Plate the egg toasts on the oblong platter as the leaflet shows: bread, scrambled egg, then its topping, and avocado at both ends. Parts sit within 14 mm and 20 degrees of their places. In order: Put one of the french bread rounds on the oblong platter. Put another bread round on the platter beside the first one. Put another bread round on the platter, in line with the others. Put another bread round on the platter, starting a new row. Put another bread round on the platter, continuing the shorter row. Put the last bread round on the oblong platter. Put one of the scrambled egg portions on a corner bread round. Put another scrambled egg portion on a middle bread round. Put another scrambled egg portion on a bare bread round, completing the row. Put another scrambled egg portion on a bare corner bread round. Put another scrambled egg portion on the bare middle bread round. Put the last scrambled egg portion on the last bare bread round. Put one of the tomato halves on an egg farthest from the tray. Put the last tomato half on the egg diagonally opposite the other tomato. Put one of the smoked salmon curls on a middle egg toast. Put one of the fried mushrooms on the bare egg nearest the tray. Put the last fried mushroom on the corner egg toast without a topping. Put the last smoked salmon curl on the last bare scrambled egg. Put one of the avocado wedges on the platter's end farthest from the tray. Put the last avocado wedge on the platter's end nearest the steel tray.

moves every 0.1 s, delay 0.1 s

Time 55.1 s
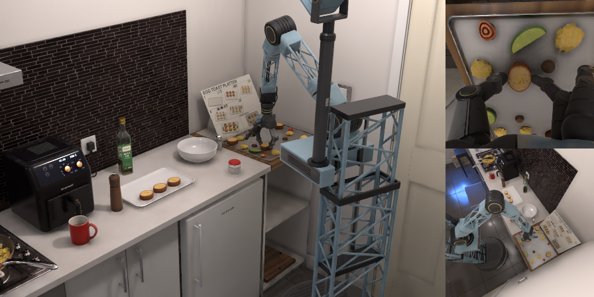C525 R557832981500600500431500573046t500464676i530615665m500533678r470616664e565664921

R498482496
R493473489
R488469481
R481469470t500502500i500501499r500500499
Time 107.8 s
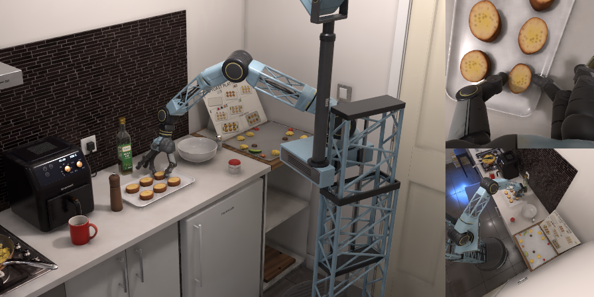C525 R425832896486595474412500548047t500464676i530611668m500534678r470610667e516692876

Rm500501500
Rt500496500m500503500
Rt500494500i500504497m500506500r500505497
Ri500509493r500509494
Ri500511492r500510493
R500499500t500499500i500509493m500501499r500509493
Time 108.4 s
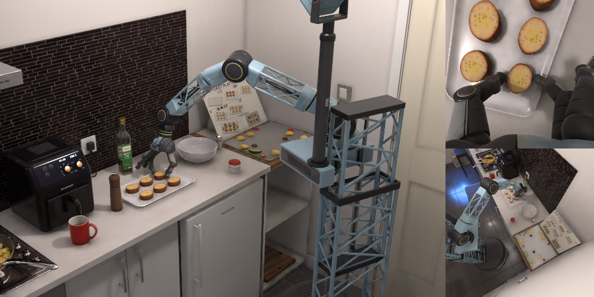C525 R425832896486595474412500548057t500459676i530614666m500539678r470614665e516692876

R501493500t500497501i500506495m500503500r500506495
R502485500t500498500i500503497
R508475502m500502500r500502498
R516468506t500499500
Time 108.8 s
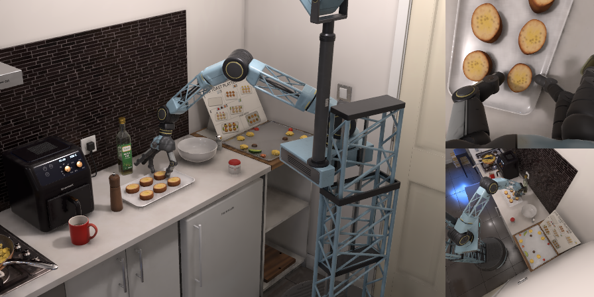C525 R425829896486595474412500548062t500456676i530623658m500542678r470623658e517690876

R528467512i500501499r500501499
R538469517501500499500
R546474520
R549478521501500498500e526465504
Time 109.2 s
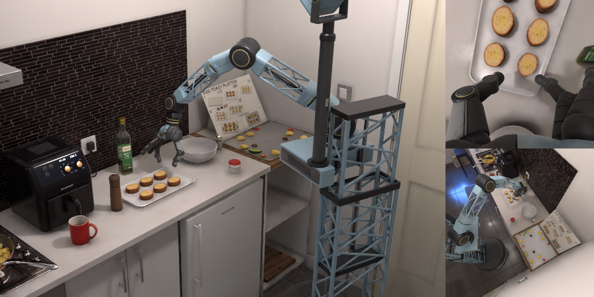C525 R435817900485596475413499548063t500455676i530624657m500542678r470624657e525676877

R551482523501500498500e525469503
R551485523502500498500
R552487524502500498500
R552488525502500498500
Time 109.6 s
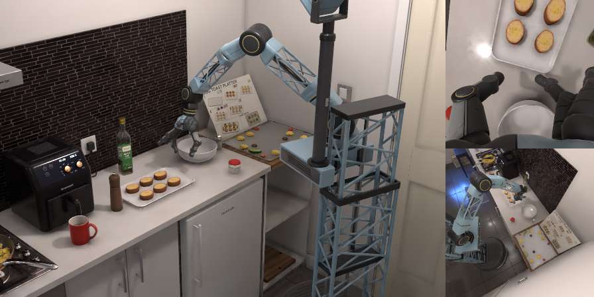C525 R456809909486596477413499549064t500455676i530624657m500542678r470624657e536662879

R551489527502500497500
R550490527502500497500
R548491529502500498500e520485506
R548493531502500498500
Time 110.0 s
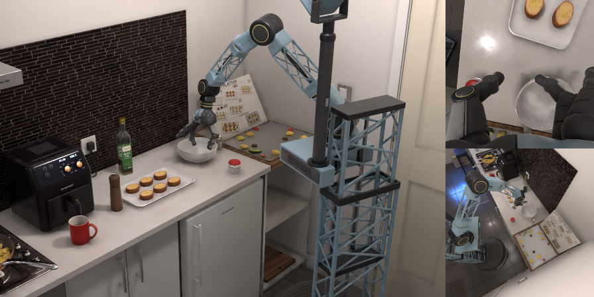C525 R477804920488597480413499549064t500455676i530624657m500542678r470624657e547653883

R547494533502500498500
R546495535502500497500
R545496537502500497500
R543497538503500498500
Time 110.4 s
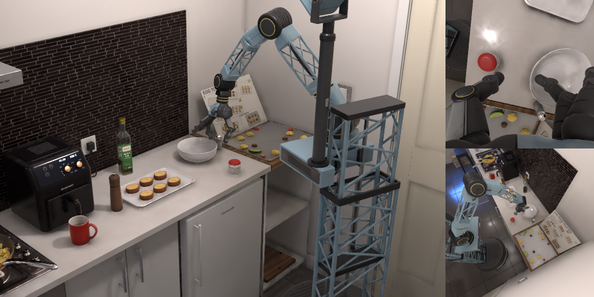C525 R497801934490598483413499549064t500455676i530624657m500542678r470624657e556648887

R542498540503500498500e513498513
R542498540502500498500e511500514
R541500541502500498500e510501516
R540501542503500498500e510502518
